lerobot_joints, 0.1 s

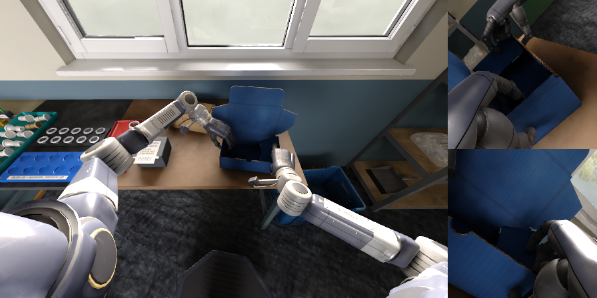R joints 55 52 -111 115 -18 -67 80, 506 -111 53, 51 2 -86, 86 4 51, 35, tips 15 14 113, 15 85 113, 6 44 69, -10 41 62, -22 40 56. L joints 30 68 -74 55 110 -79 -81, 550 91 48, -1 -19 -98, 13 97 -18, 23, tips 16 -30 123, 23 -68 125, 6 -67 124, -10 -41 59, -21 -39 57. Torso joints 498. Base. Head 10 50. Camera 106 15 574, 63 11 -77, 17 -99 0
{"right_j1.pos": 54.7, "right_j2.pos": 52.5, "right_j3.pos": -111.1, "right_j4.pos": 115.3, "right_j5.pos": -17.6, "right_j6.pos": -67.5, "right_j7.pos": 79.6, "right_grip.pos": 37, "right_thumb_x.pos": 14.7, "right_thumb_y.pos": 14.4, "right_thumb_z.pos": 113.3, "right_index_x.pos": 15.2, "right_index_y.pos": 84.8, "right_index_z.pos": 112.5, "right_middle_x.pos": 6.2, "right_middle_y.pos": 44.2, "right_middle_z.pos": 69.3, "right_ring_x.pos": -9.7, "right_ring_y.pos": 40.9, "right_ring_z.pos": 62.2, "right_little_x.pos": -21.7, "right_little_y.pos": 39.8, "right_little_z.pos": 56.4, "left_j1.pos": 30.2, "left_j2.pos": 68.3, "left_j3.pos": -74.0, "left_j4.pos": 55.3, "left_j5.pos": 109.8, "left_j6.pos": -78.6, "left_j7.pos": -80.8, "left_grip.pos": 24, "left_thumb_x.pos": 15.8, "left_thumb_y.pos": -30.2, "left_thumb_z.pos": 123.3, "left_index_x.pos": 23.0, "left_index_y.pos": -68.5, "left_index_z.pos": 124.8, "left_middle_x.pos": 6.4, "left_middle_y.pos": -67.2, "left_middle_z.pos": 124.4, "left_ring_x.pos": -9.5, "left_ring_y.pos": -40.6, "left_ring_z.pos": 58.5, "left_little_x.pos": -21.0, "left_little_y.pos": -39.1, "left_little_z.pos": 57.0, "t1.pos": 497.5, "forward.pos": 0.0, "left.pos": 0.0, "turn_left.pos": 0.0, "pan.pos": 9.9, "tilt.pos": 50.1}

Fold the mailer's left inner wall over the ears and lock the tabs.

{"right_j1.pos": 54.9, "right_j2.pos": 52.3, "right_j3.pos": -111.3, "right_j4.pos": 114.6, "right_j5.pos": -17.2, "right_j6.pos": -67.1, "right_j7.pos": 79.9, "right_grip.pos": 21, "right_thumb_x.pos": 15.2, "right_thumb_y.pos": 15.9, "right_thumb_z.pos": 113.2, "right_index_x.pos": 15.3, "right_index_y.pos": 76.5, "right_index_z.pos": 112.8, "right_middle_x.pos": 6.1, "right_middle_y.pos": 43.9, "right_middle_z.pos": 70.2, "right_ring_x.pos": -9.7, "right_ring_y.pos": 40.8, "right_ring_z.pos": 62.4, "right_little_x.pos": -21.2, "right_little_y.pos": 39.8, "right_little_z.pos": 55.6, "left_j1.pos": 27.1, "left_j2.pos": 71.1, "left_j3.pos": -77.6, "left_j4.pos": 55.5, "left_j5.pos": 105.4, "left_j6.pos": -78.9, "left_j7.pos": -77.8, "left_grip.pos": 5, "left_thumb_x.pos": 15.8, "left_thumb_y.pos": -36.2, "left_thumb_z.pos": 121.3, "left_index_x.pos": 23.0, "left_index_y.pos": -64.2, "left_index_z.pos": 124.0, "left_middle_x.pos": 6.4, "left_middle_y.pos": -63.2, "left_middle_z.pos": 123.4, "left_ring_x.pos": -9.5, "left_ring_y.pos": -40.6, "left_ring_z.pos": 62.5, "left_little_x.pos": -21.0, "left_little_y.pos": -40.1, "left_little_z.pos": 56.0, "t1.pos": 496.3, "forward.pos": 0.0, "left.pos": 0.0, "turn_left.pos": 0.0, "pan.pos": 9.8, "tilt.pos": 50.1}
